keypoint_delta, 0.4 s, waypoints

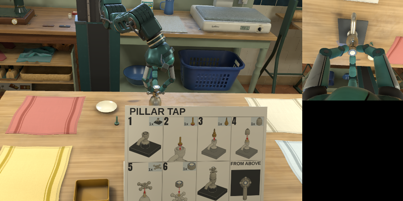R 52 497 840, -1 100 0, -93 -1 36, 24, tips 0 -21 152, 18 10 152, -17 10 152. Base. Camera 716, 4 55 83, 100 -7 0

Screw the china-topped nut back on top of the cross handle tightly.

R499500500503500537500500461t500499499i501501500m498501500 B500500500
